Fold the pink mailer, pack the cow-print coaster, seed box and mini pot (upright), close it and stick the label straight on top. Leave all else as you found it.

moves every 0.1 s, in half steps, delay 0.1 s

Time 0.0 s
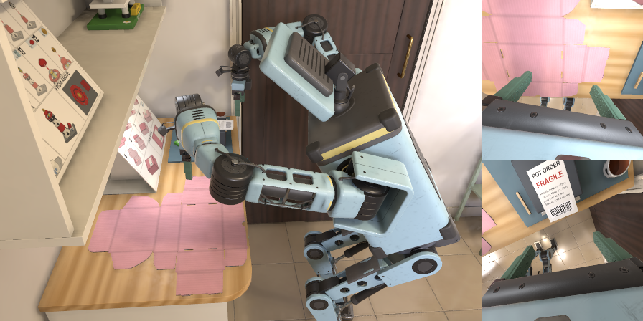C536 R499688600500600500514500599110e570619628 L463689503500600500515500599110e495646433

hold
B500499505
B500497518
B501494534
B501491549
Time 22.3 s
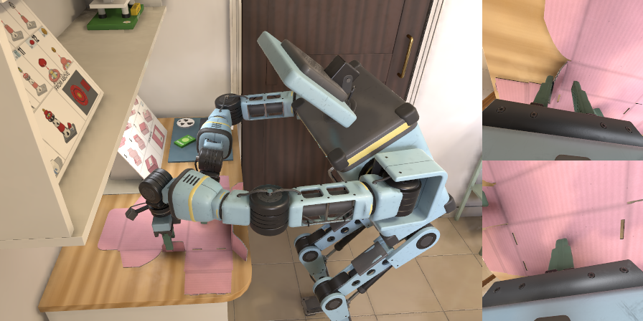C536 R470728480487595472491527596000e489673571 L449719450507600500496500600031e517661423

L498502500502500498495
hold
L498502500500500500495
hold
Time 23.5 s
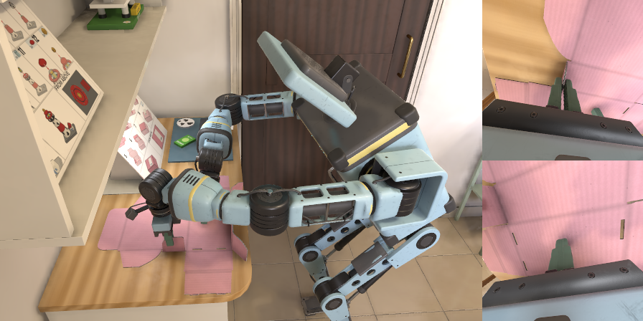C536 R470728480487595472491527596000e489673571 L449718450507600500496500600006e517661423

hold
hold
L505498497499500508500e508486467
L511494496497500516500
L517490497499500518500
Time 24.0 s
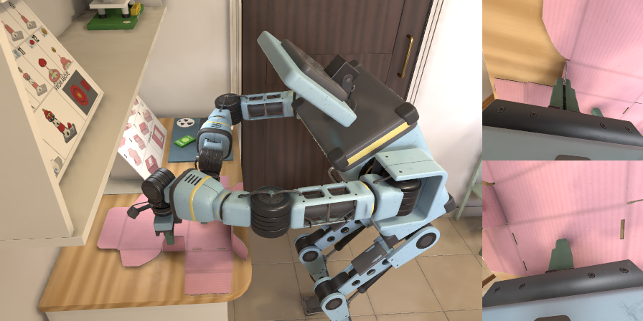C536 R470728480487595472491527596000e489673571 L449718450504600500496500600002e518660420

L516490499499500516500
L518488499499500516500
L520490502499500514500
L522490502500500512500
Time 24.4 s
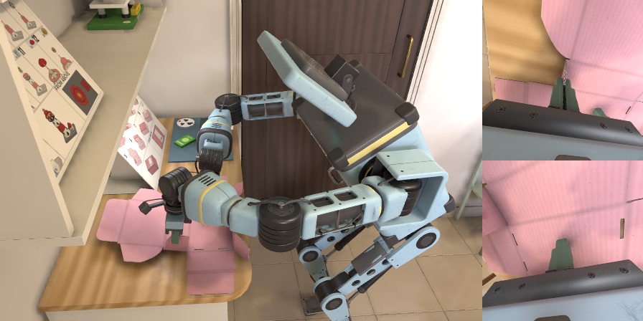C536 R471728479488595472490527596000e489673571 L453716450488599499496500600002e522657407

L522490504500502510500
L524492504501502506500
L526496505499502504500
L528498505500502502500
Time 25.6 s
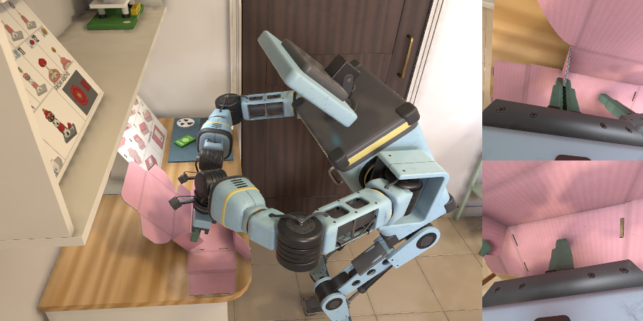C536 R471728479488595472490527596000e489673571 L467715450471596499495499600003e531655392

L520534502498502502500
L516538501498502502500
L512540502497502504500
L510544502495502505500
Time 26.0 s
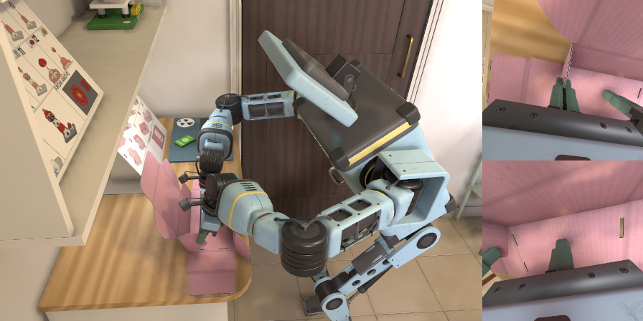C536 R471728479488595472490527596000e489673571 L470718450466594498495500600003e533656389

L506546501493500505500
L502544500493500505500e495510505
L496542497491500504500
L492534497
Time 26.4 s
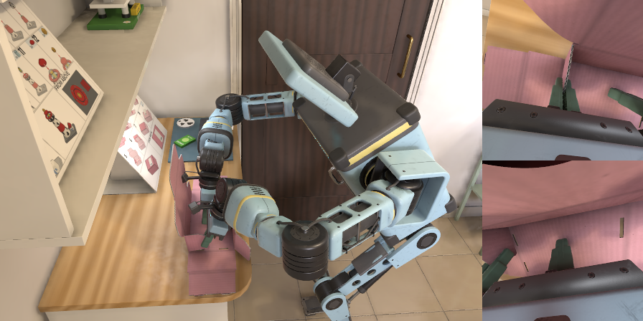C536 R471728479487595472490527596000e489673571 L473722451460591496493502600003e533658388

L491526496494502499500
hold
hold
R499498530505500497540
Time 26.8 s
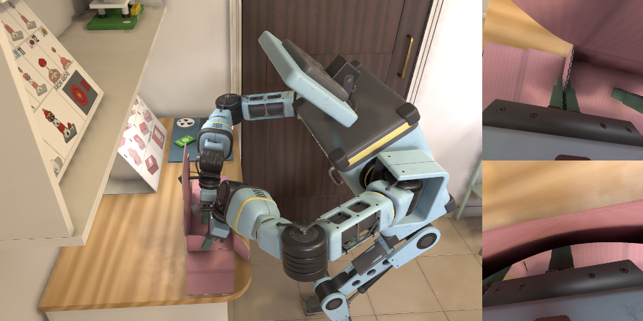C536 R471728479487595472491527596000e489673571 L473724451458591495494503600003e533659388

R495470560505500497540e504474554
R491468584500500500540e512474579 L496516497
R493480596498500500540e520484589 L500516498
R492494602500500498540
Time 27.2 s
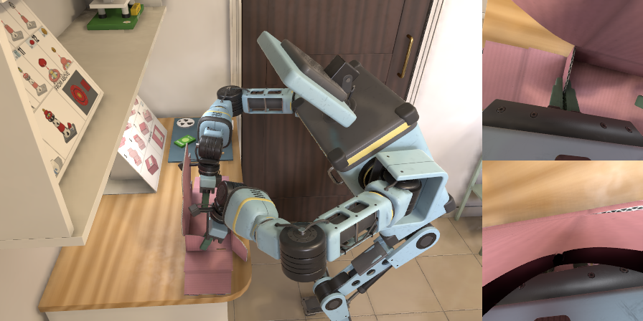C536 R470724490488595473491526596026e491669581 L472724451458591496494502600003e533659388

R490494600500500500529
R490496600498500500500 L500518498
R488496601
R473496593e542490571
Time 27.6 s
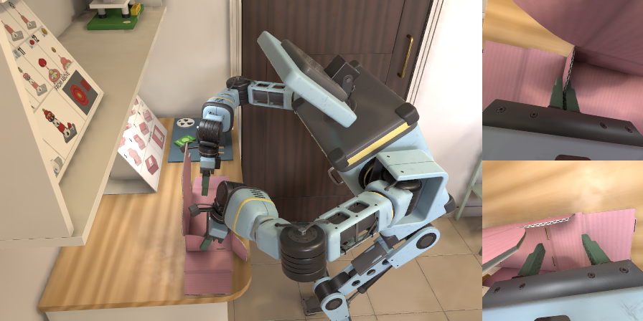C536 R469722513488595472491527596070e498669602 L472724451458591496494502600003e533659388

R457498578498500500500e533488551
R441500558 L500520498
R433502543498500498500
R455502522
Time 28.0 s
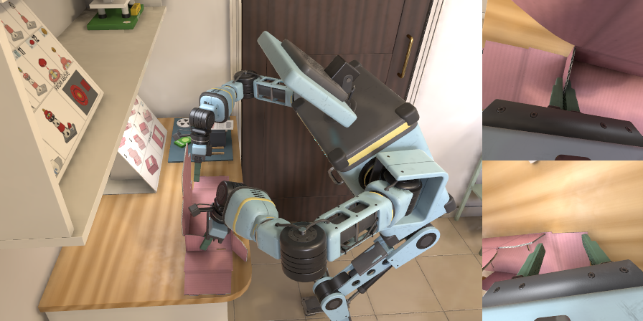C536 R458721532488595470491529595070e505667613 L472724451458591496494502600003e533659388

R482502507500500500500
hold
hold
hold
hold
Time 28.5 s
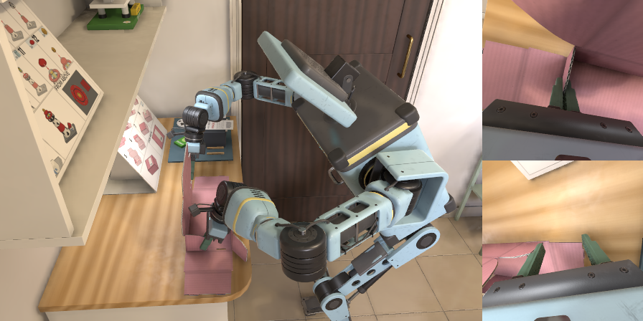C536 R455721534489595470491529595070e505668613 L472724451458591496494502600003e533659388

hold
R498504498
hold
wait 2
R484500489500502500500
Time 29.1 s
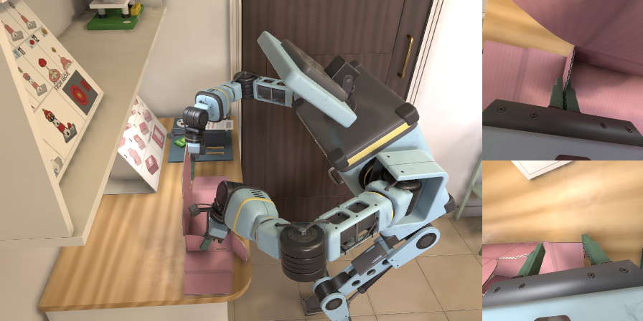C536 R455722533489595470491529595070e505668612 L472724451458591496494502600003e533659388

R474500475500504500500
R488502463500504502500
R511504461501502506500
R531504475501500514500
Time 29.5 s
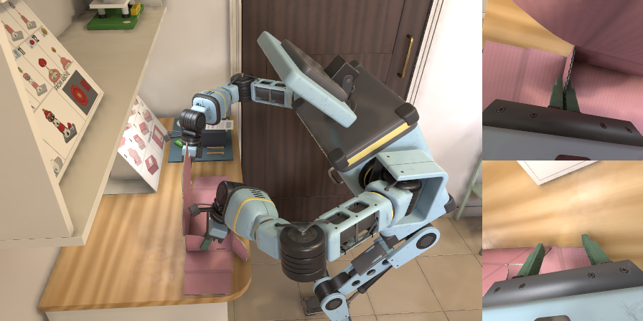C536 R452722527487595470493529595070e502668608 L472724451458591496494502600003e533659388

R541502487500500524500
R543502486501500527500
R539500475503500527500e502498502
R533500465504502523500e490498486
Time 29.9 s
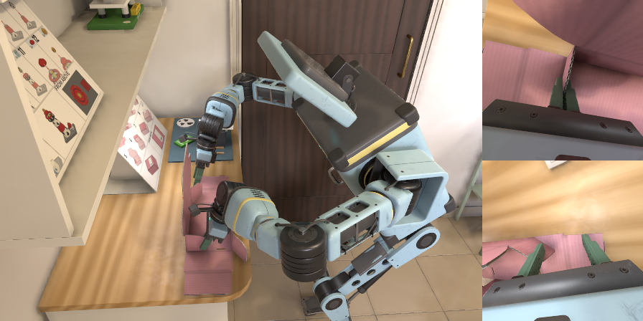C536 R460721524472591471489527596070e504669611 L472724451458591495494502600003e533659388

R526498456505502517500e479502470
R517500450506502511500e470504452
R508498447508502510500
R494498446509504508500
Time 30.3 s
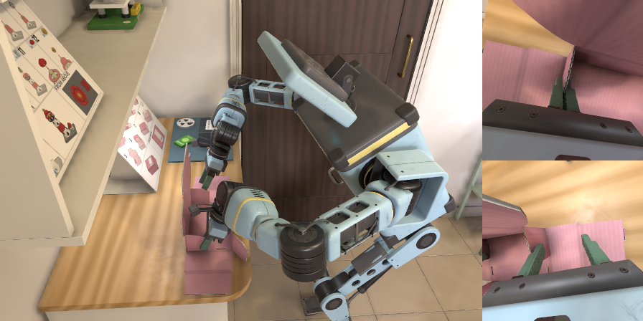C536 R466721514458587476487521597069e500669605 L472724451458591495494502600003e533659388

R479500445509504504500 L500520498
R465500459508502501500
R459500470504500501500
R470500484
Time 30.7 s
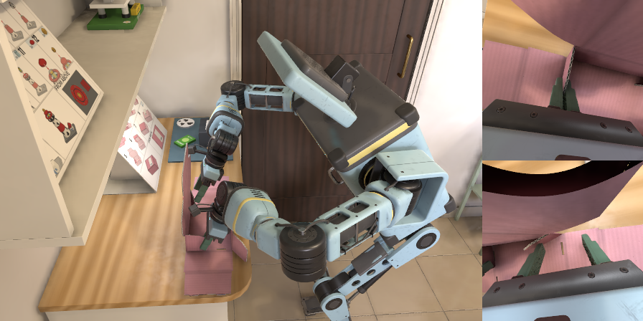C536 R461720504454587482489514598070e494669591 L472725451458591495494502600003e533659388

hold
hold
R496502499500502500500
hold
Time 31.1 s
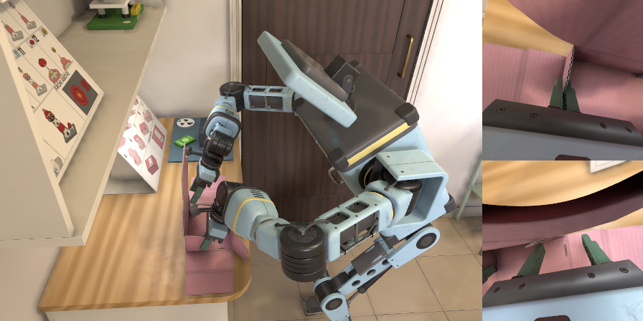C536 R459720502455587482489514598070e493669589 L472725451458591495494502600003e533659388

R496502501
hold
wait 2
R499502504
R518502513498500500500e506494521
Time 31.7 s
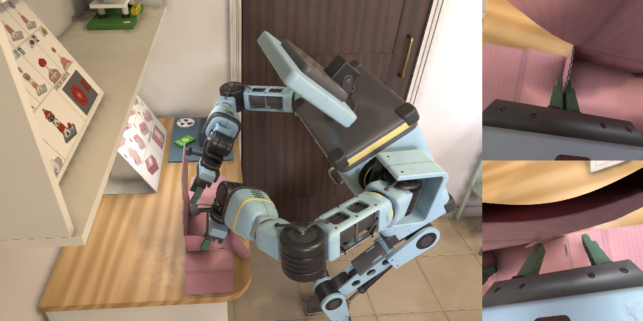C536 R459720502455587483489514598070e493669588 L472725451458591495494502600003e533659388

R536504527497498495500
R534502539497496493500
R522500545498492491486
R514496545502482488500
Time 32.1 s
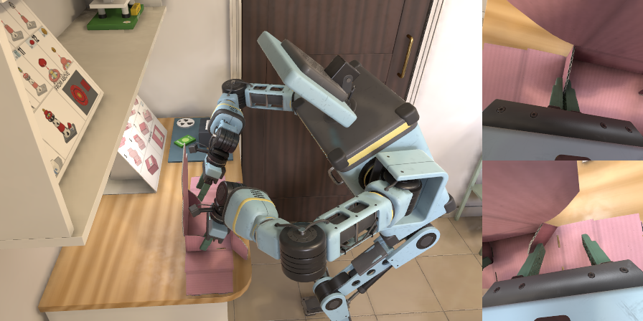C536 R465720508457588480488516598070e495669595 L472725451458591495494502600003e533659388

R513488539506474487500
R526472527510470488500
R541460518510470488500
R549460511510470488500e506468513
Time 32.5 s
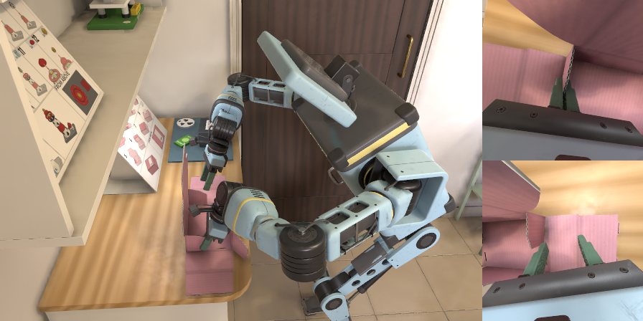C536 R470717516469592477472514595056e499665604 L472725451458591495494502600003e533659388

R552464505510468490500e503470507
R565470490510468490500e494478489
R580480474508470491500e486484475
R588488463507470493500e479486460
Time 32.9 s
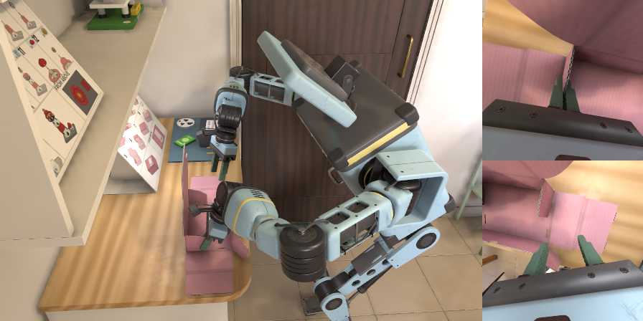C536 R480709517480595478453510588056e500659605 L472725451458591495494502600003e533659388

R589494459507470493500e475490449
R589494455505470493500e474488442
R583498458505474493500
R552524473505480495500
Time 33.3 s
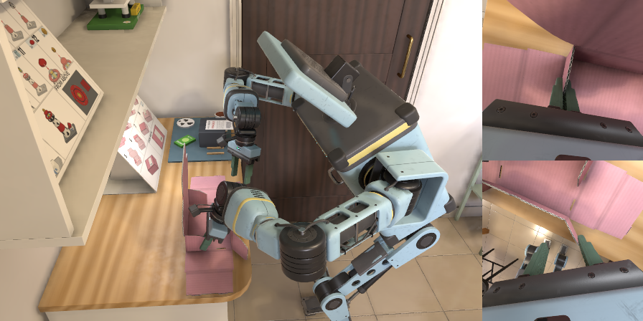C536 R500706509490597480434509575056e495657595 L472725451458591495494502600003e533659388

R514550488502486498500
R497562495502490498500
R495558495502492498500
R497536495
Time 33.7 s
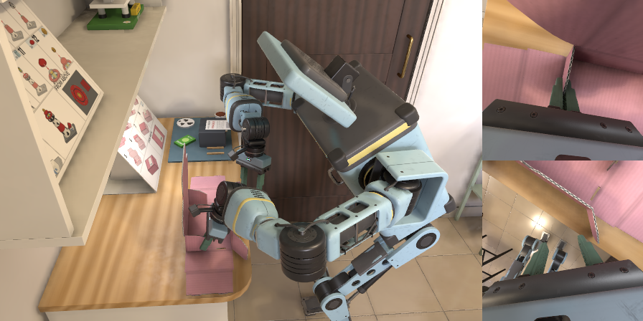C536 R509713504495598482425508565056e492661588 L472725451458591495494502600003e533659388

R498512500
hold
hold
hold
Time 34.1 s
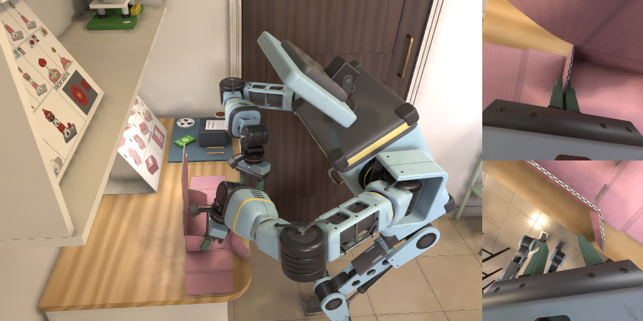C536 R509719504496598482423508563056e492664588 L472725451458591495494502600003e533659388

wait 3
R498500500
hold
hold
R479498516500494498500
R459498533500486498500
R450498538502480500500
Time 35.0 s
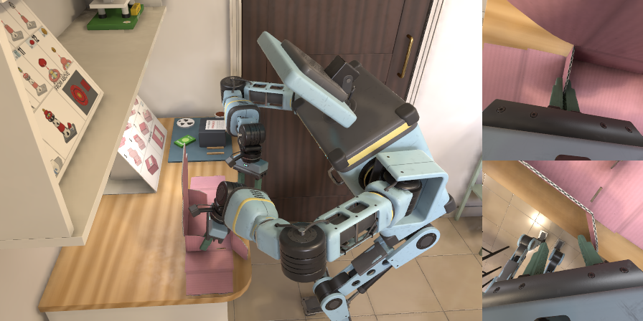C536 R506719506497598482421508561056e493664590 L472725451458591495494502600003e533659388

R450498529504476503500e513488531
R448498517506472503500
R451500503505468505500
R457502492505466505500
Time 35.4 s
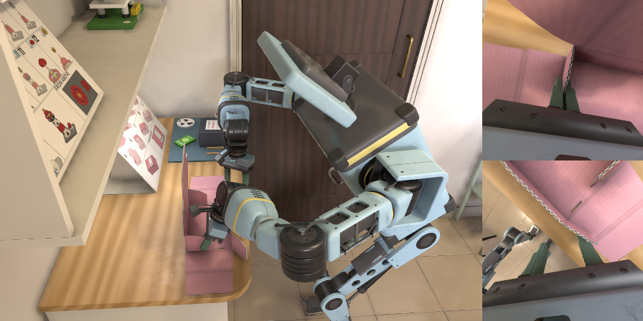C536 R495718511498599485410505544056e496662597 L472725451458591495494502600003e533659388

R464500483507466505500
R472500477507464507500
R479502472505464507485
R483504472506464503500
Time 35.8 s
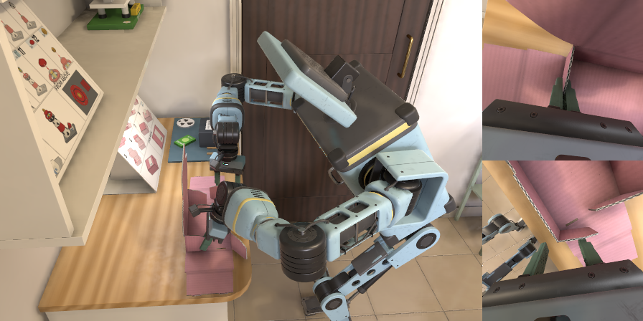C536 R489718508498599489402500519056e493662592 L472725451458591495494503600003e533659388

R484502475506466499479e488492463
R491504474505472497500e490492466
R497504471504480499487
R506502467502490500500
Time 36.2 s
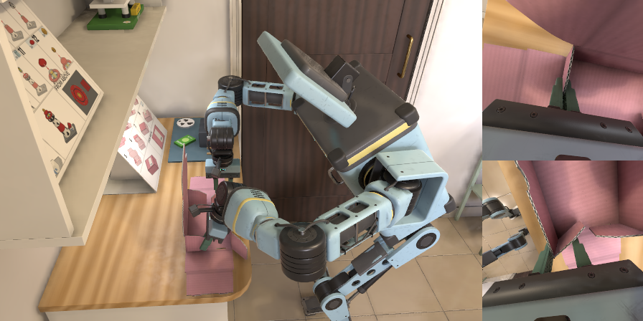C536 R486719502501600493400500495028e491661584 L472725451458591495494503600003e533659388

R511502461498496500490
R521502465498500500490
R527502476500502500494
R518502489
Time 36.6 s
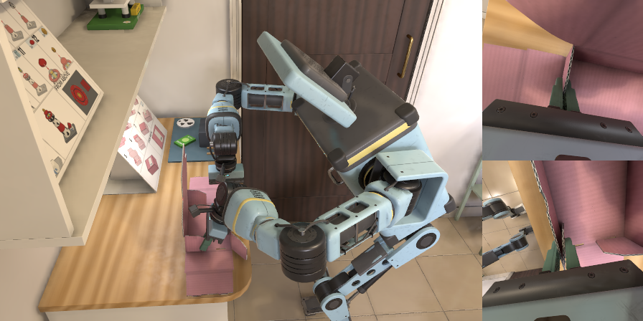C536 R490719495501600493400500492009e489661577 L472725451458591495493503600003e533659388

R509502494500498500497
hold
R503502496498498498500
hold
hold
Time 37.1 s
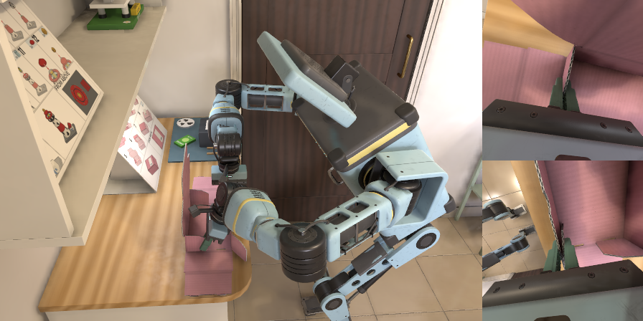C536 R491719495500600494400499494008e489661575 L472725451458591495494502600003e533659388

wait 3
R500500498498496498526
R489500506
R475500516498498498532
R473502528
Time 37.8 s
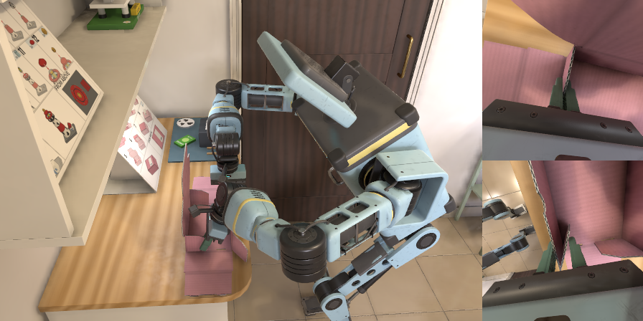C536 R489719496500600493400500493031e489661576 L472725451458591495494502600003e533659388

R480502533500500498517
R490502535500504500500
R496500534498510500465
R505498529498520498500e510494536
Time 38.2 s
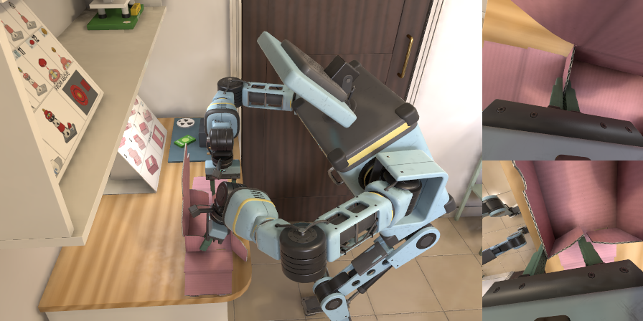C536 R486719503500600493400500495055e490662582 L472725451458591495494502600003e533659388

R509498528499530496500e509492528
R500494535498536498500
R485494546498536498500
R481492549501536496500
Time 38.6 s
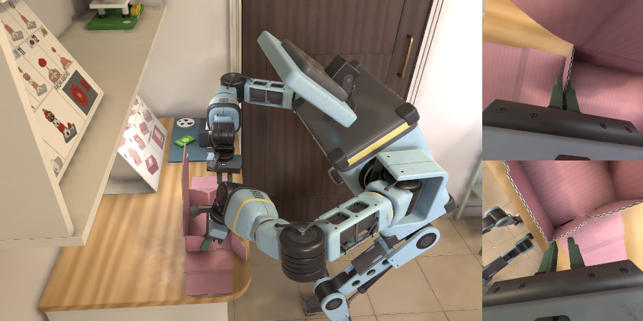C536 R486718510500600491402502518020e493661590 L472725451458591495494502600003e533659388

R481492549501536496480
R482494545501536496500
R480498543501536496500
R479502537501536496500
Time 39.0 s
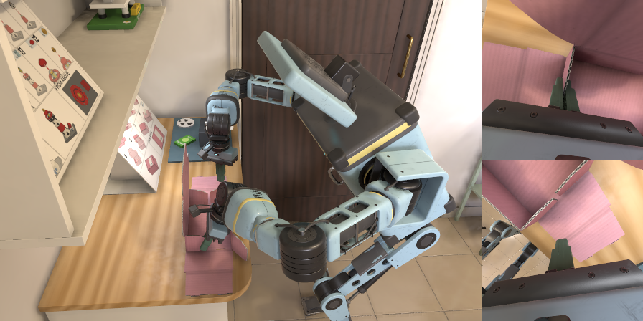C536 R483716520501600491409504541000e497660600 L472725451458591495494502600003e533659388

R480504533501536496500
R480506529500534498500e513496521
R480508529500536498500e513494521
R480506529503536496500
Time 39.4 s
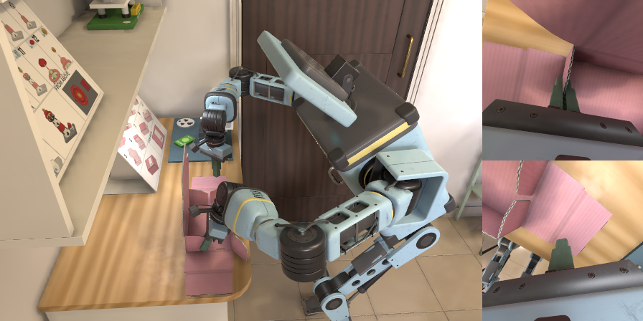C536 R478717528500600491426506567000e500660606 L472725451458591495494502600003e533659388

R480508531503536496500
R479508529500536498500
R480508529500534498500
R480506529500534498500
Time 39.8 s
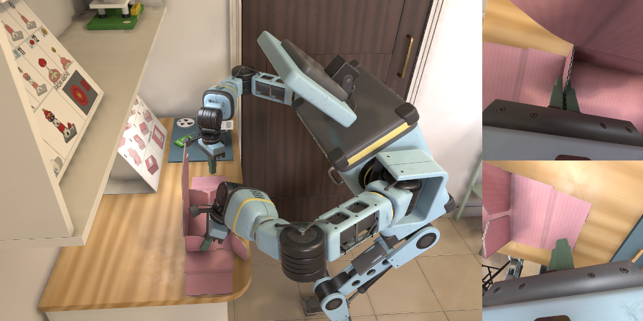C536 R474718535500600492448507585000e503661610 L472725451458591495494502600003e533659388

R480506531501536496500
R480508529501536496500
R480508529500536498500
R478508531500536498500
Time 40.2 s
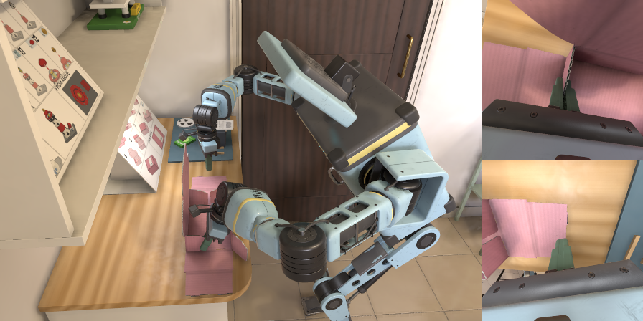C536 R470720541501600492473508596000e505662613 L472725451458591495494502600003e533659388

R481506527500532498500
R489504516500520498500e505494507
R495502505
hold
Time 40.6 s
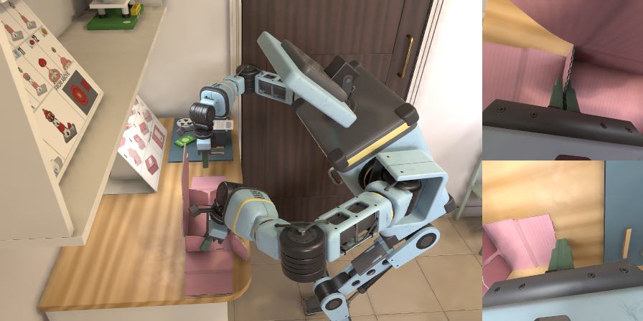C536 R467721546501600492493508599000e507662616 L472725451458591495494502600003e533659388

hold
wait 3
R500504498
hold
hold
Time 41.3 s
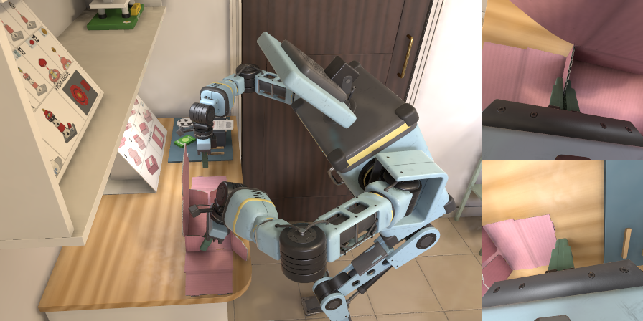C536 R467721546501600492492508599000e507662615 L472725451458591495494502600003e533659388

hold
R504524501504502501500
R510546502508504499500
R508544501
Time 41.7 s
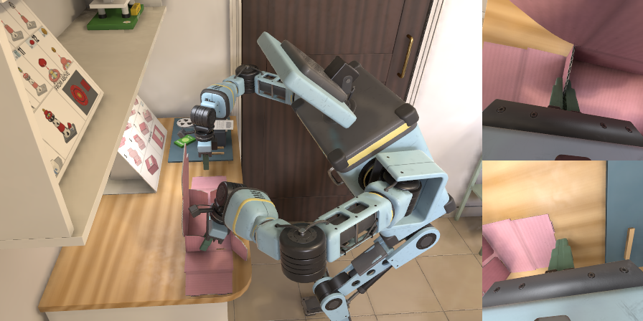C536 R468724546500600495493505600000e507662615 L472725451458591495494502600003e533659388

R500530498
R499516494
R498504489
R498502487500500500500
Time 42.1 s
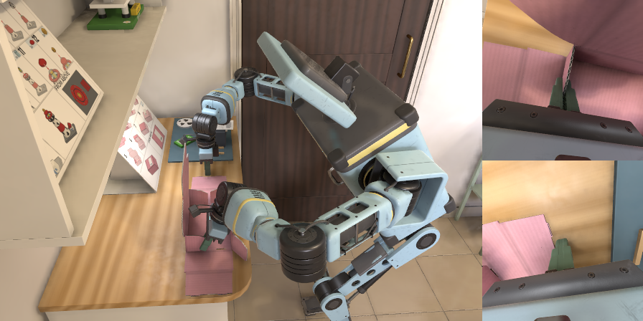C536 R469729545501600496494504600000e506665614 L472725451458591495494502600003e533659388

R498502487
R500494490496500499500
R499484494490500500500
R500472490480500498500
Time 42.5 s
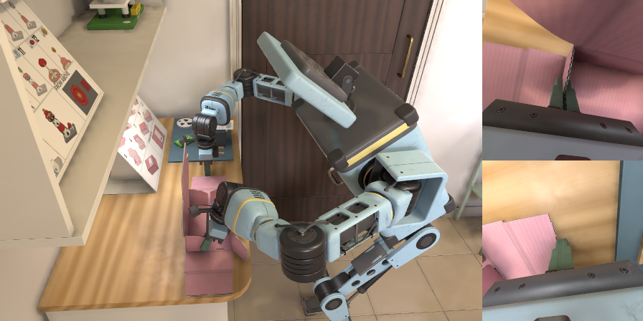C536 R469729544501600495494505600000e505665613 L472725451458591495494502600003e533659388

R501464484474498499500
R500460476468498498500
R502460468464500497500e520494522
R502464458462500497500
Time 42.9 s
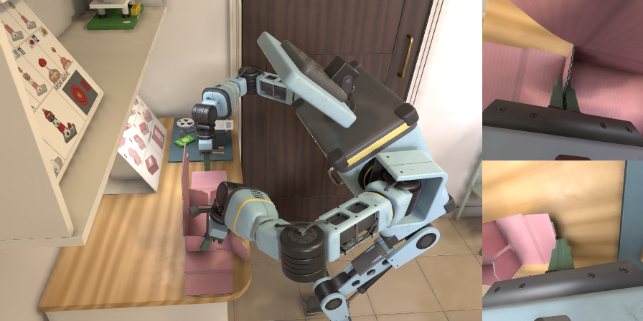C536 R469721541502597476494525597000e509664618 L472725451458591495494503600003e533659388

R502468445462500497500
R502480431468500498500
R504494421474500499500
R504514421484500499500
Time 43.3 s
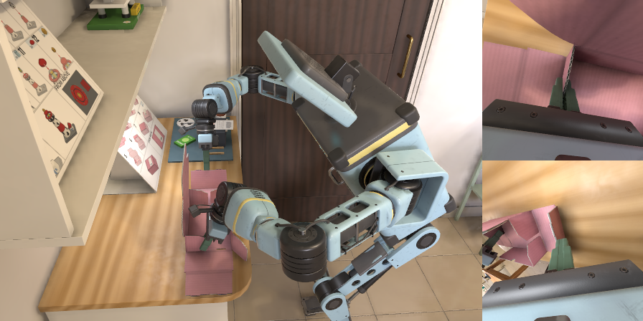C536 R470713529502588452495548588000e511665620 L472725451458591495494502600003e533659388

R503518429490500498500
R502512458496500499500
R499504492
R497502530494500499500e520496524
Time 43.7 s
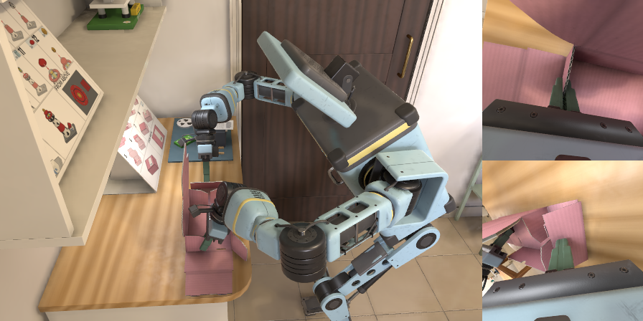C536 R471716517503585447495553585000e506668614 L472725451458591495494502600003e533659388

R495506558490500498500e540500546
R493512572488500500500e549506552
R493520570486500499500e550510548
R494528566488500500500e547510541
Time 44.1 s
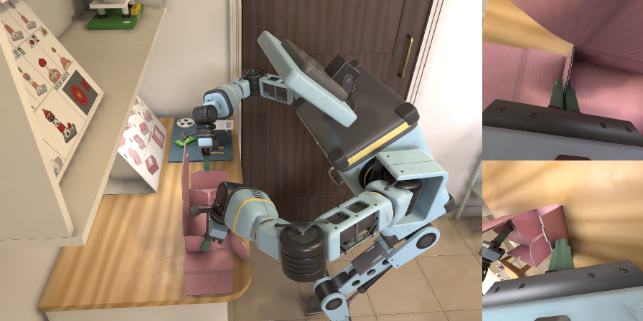C536 R470717528503581442495558581000e513668622 L472725451458591495494502600003e533659388

R495530558490500500500e539506532
R495520536494500499500
hold
R498502500
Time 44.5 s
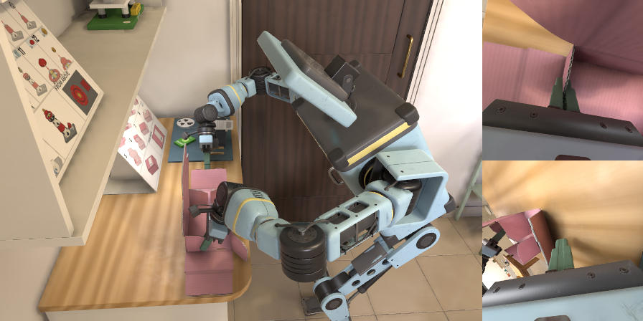C536 R469723540504577436496564576000e522670629 L472725451458591495494502600003e533659388

hold
R499502496498500500500
R500506480488500500500
R501512462480500498500
R502520454486500499500
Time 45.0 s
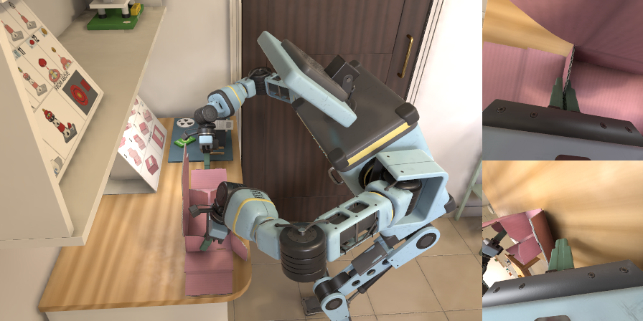C536 R470723538504574433496567574000e521671628 L472725451458591495494502600003e533659388

R502526454494500499500
R501518462
R498502475
R499488484
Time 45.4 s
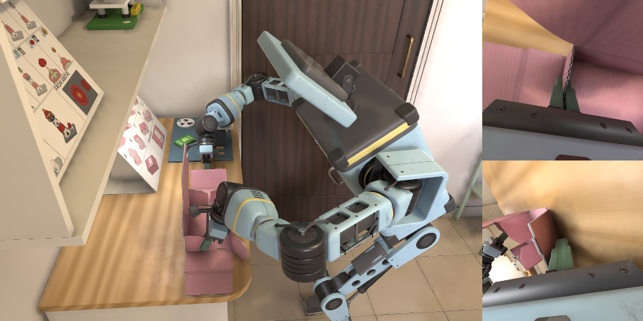C536 R470727529505569428496572569000e518675625 L472725451458591495494502600003e533659388

R501478484498500500500
R501468482
R500462478496500499515
R501462470496500501500
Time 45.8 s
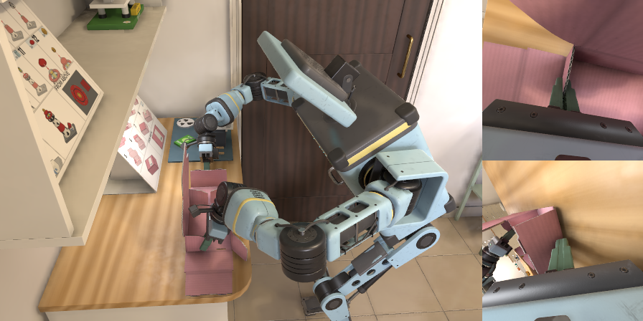C536 R470724526505569428496573569000e516674624 L472725451458591495494502600003e533659388

R501468462496500501531e484490487
R502474456e477488480
R502480454500500498519
R504484456502500498500
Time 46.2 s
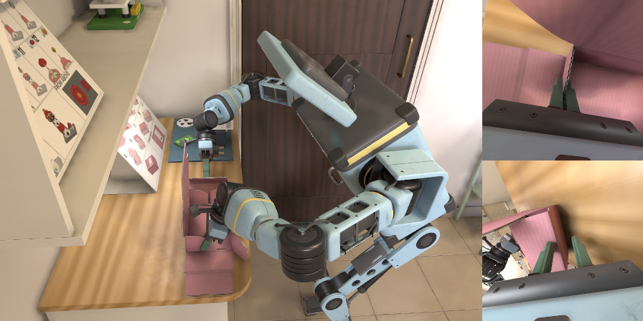C536 R471715518504567426496575567035e513672621 L472725451458591495494503600003e533659388

R506482456504500501500
R508482459506500501500
R509484463508500499500
R504490476
